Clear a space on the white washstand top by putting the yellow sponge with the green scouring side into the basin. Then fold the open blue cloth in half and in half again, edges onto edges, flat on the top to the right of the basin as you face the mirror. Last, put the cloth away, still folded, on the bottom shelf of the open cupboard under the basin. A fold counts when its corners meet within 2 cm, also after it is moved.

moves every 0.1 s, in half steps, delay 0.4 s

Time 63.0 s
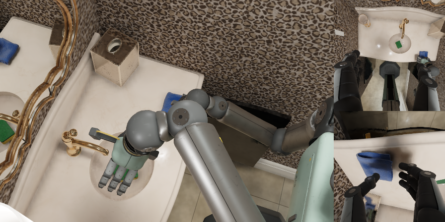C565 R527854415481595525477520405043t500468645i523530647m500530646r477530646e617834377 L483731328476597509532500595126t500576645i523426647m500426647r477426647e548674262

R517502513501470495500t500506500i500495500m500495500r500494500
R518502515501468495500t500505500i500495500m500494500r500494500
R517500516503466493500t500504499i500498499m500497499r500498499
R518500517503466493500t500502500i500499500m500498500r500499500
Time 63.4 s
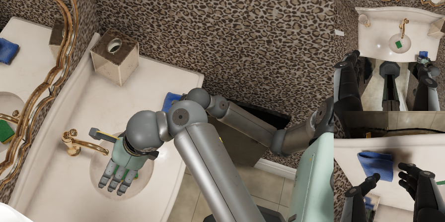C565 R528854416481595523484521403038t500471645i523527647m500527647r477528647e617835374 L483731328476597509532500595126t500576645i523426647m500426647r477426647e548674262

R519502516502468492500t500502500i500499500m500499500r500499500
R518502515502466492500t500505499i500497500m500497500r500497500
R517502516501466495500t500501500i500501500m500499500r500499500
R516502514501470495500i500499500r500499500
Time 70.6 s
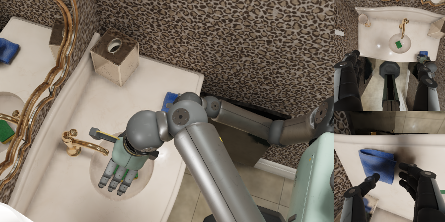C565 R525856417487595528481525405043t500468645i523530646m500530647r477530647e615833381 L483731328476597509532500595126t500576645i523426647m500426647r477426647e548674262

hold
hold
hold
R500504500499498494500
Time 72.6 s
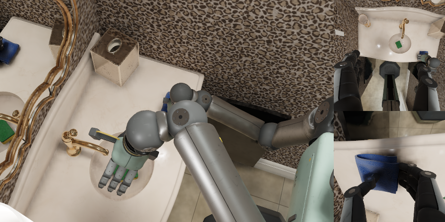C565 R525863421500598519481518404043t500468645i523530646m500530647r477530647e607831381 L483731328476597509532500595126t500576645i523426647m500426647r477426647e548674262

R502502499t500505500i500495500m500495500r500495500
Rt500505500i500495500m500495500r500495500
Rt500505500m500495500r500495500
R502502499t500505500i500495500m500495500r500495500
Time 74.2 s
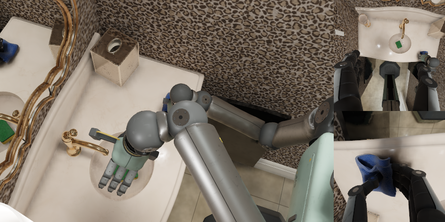C565 R525864421499598519481519404017t500476645i523512647m500511647r477510647e608832382 L483731327476597509532500595126t500576645i523426647m500426647r477426647e548675262

Ri500493499
R503502501
Rt500505499i500499499m500495498
Rt500509498i500498498m500494497r500496498
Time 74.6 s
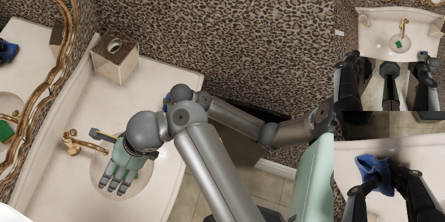C565 R525864421499598519481519404015t500474645i523507647m500507648r477505647e608832382 L483731327476597509532500595126t500576645i523426647m500426647r477426647e548675262

Rt500512496i500496497m500492496r500495497
Ri500496498
Rm500493497
Rt500511497
hold
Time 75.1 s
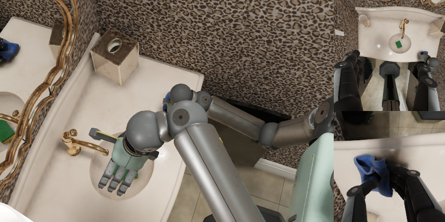C565 R525865421499598519481519404014t500473646i523504646m500505648r477502647e608832382 L483731327476597509532500595126t500576645i523426647m500426647r477426647e548675262

hold
R503486498500500507500
R508474498499498517500
R511460495499496526500
R516450492502498529500
R531444481499506526500
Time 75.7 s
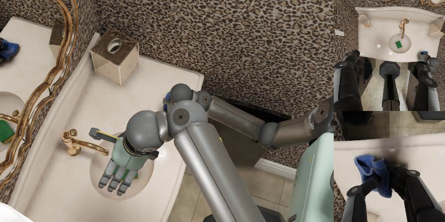C565 R525864421498598519481518404012t500474645i523502646m500505648r477500646e608832381 L483731328476597509532500595126t500576645i523426647m500426647r477426647e548675262

R547446469498512520500
R565454456498514513500
R578468448501514509500
R586488445510508505500
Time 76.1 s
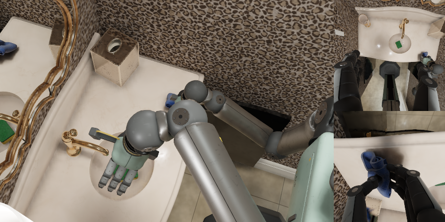C565 R529854419478596519478514404012t500475645i523502646m500505648r477500646e615835371 L483730328476597509532500595126t500576645i523426647m500426647r477426647e548674262

R590510448516502504500
R584542458508500502500
R575568469498500501500
R564584478493502500500
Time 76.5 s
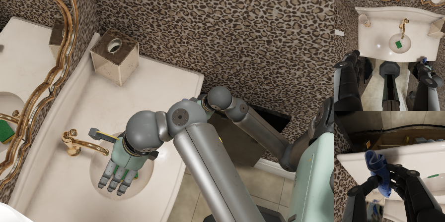C565 R544847409472593523468514406012t500475645i523502646m500505648r477500646e632837364 L483731327476597509532500595126t500576645i523426647m500426647r477426647e548675262

R559590481493502500500
R546596479492500502500
R531598479491500505500
R510600475492502510500e535482511
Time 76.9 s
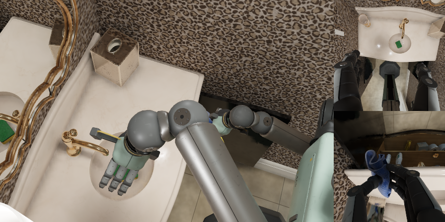C565 R561860401472593525468515407012t500475645i523502646m500505648r477500645e659831360 L483730328475597509532500595126t500576645i523426647m500426647r477426647e548675262

R493602474493502511500e521490523
R482596474492502514500
R476588475492502514500
R478570479496502512500
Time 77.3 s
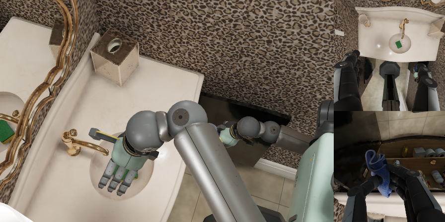C565 R567879397469593520467509406012t500475645i523502646m500505648r477500645e669827357 L483731327476597509532500595126t500576645i523426647m500426647r477426647e548675262

R485546483498502508500
R495520491 L503498498
R500504496498500501500
hold
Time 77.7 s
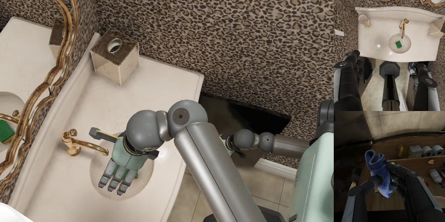C565 R562901392460590515465500406011t500476645i523502646m500505648r477500645e670827359 L483731328476597509532500595126t500576645i523426647m500426647r477426647e548675262

hold
hold
hold
hold
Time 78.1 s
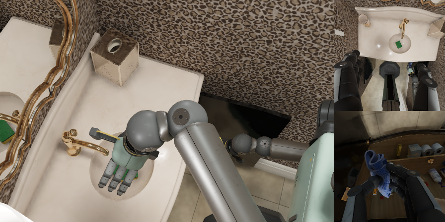C565 R561904391459590514465499407011t500476645i523502646m500505648r477500645e669827359 L483731328476597509532500595126t500576645i523426647m500426647r477426647e548675262

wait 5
R502504499 L502504496
R502514499e499516498 L502512496e498516501
R502522499e499528498 L502524499e500528504
R500530500e499538498 L502534499e500538504
R500540500e498540501 L502538499e498540501
R502548499e498542501 L502548496e495544496
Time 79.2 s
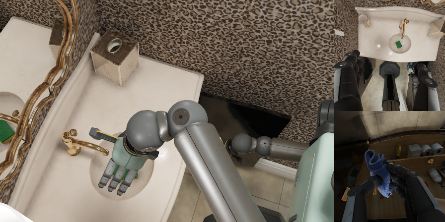C565 R561905391459590514465499406011t500476645i523502646m500505648r477500645e669828359 L483731328475597509532500595126t500576645i523426647m500426647r477426647e548676262

R502548499e498542501 L502550496e495544496
R501544497e498542501 L502544496e497544499
R499538498e500540500 L503538498e499542503
R502538499e500542500 L503540498e499542503
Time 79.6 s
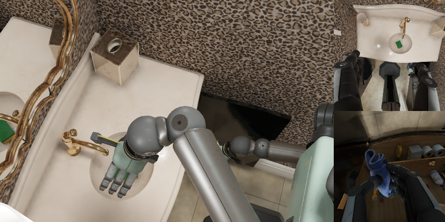C565 R561913391459590514465499407011t500476645i523502646m500505648r477500645e669837359 L483740328475597509532500595126t500576645i523426647m500426647r477426647e547684262

R502540499e500542500 L503540498e499542503
R502542499e499542498 L503540498e498544501
R500538500e499542498 L502538499e499542503
R502538499e500540500 L501538497e499542503
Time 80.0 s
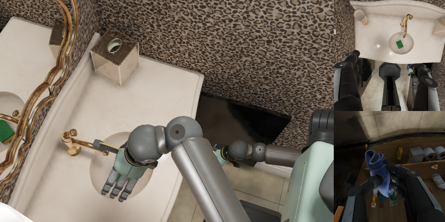C565 R561923391459590515465499407011t500476645i523502646m500505648r477500645e668846359 L483750328476597509532500595126t500576645i523426647m500426647r477426647e547694261

R502538499e500542500 L503538498e499542503
R502540499e500542500 L503540498e499542503
R499540498e498542501 L502540499e499542503
R499538498e500542500 L501538497e499542503
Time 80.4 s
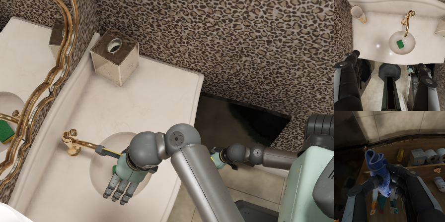C565 R561932391459590514465499407011t500476645i523502646m500505648r477500645e668855359 L483759328476597509532500595126t500576645i523426647m500426647r477426647e547703261

R502538499e500542500 L501540497e498542501
R502540499e500542500 L503540498e498542501
R502540499e500542500 L503540498e498542501
R500538500e500542500 L502538499e499542503
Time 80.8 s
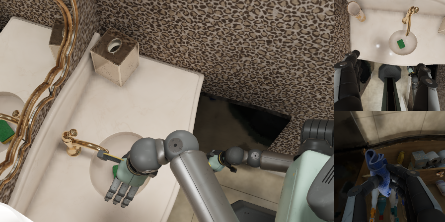C565 R561942391459590514465499406011t500476645i523502646m500505648r477500645e668864359 L483768328476597509532500595126t500576645i523426647m500426647r477426647e547712262

R502538499e500542500 L502538499e499542503
R500540500e500542500 L502540499e499542503
R502538499e500542500 L502538496e501540502
R500528500e501540497 L502530496e504540507
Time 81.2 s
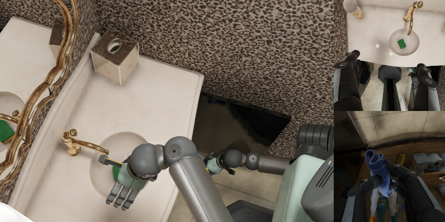C565 R561951391459590514465499406011t500476645i523502646m500505648r477500645e668873359 L483777328476597509532500595126t500576645i523426647m500426647r477426647e547721262

R502518499e502532496 L503520498e505532509
R501508497 L502508499
R502502499
hold
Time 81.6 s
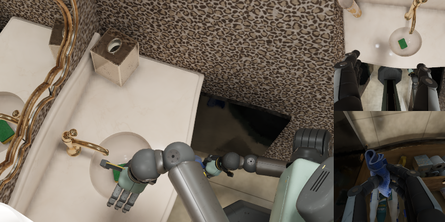C565 R561959391459590514465499406011t500476645i523502646m500505648r477500645e669882359 L483786328476597509532500595126t500576645i523426647m500426647r477426647e547730262

hold
hold
hold
hold
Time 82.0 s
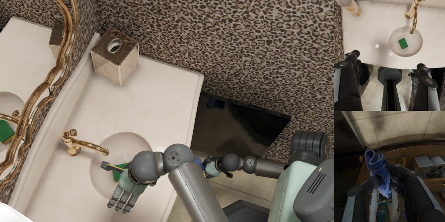C565 R561961391459590514465499406011t500476645i523502646m500505648r477500645e669884358 L483787328476597509532500595126t500576645i523426647m500426647r477426647e548731263

L503500498
R500506500e500508500 L503506498e498508501
R500516500e500518500 L501514497e499518503
R502524499e500526500 L501524497e499528503
R502532499e500534500 L502534499e501536502
R502540499e498540501 L503542498e497542499
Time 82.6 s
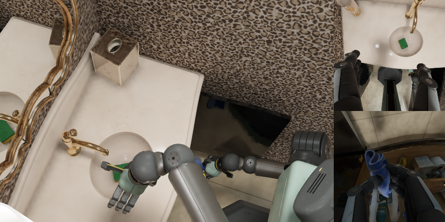C565 R561962391459590514465499406011t500476645i523502646m500505648r477500645e669884359 L483788328475597509532500595126t500576645i523426647m500426647r477426647e548732262

R500550500e497544502 L502550496e493544497
R499548498e497542502 L501546497e496544498
R499544498e498542501 L502544499e497544499
R502540499e500542500 L502542499e498542501
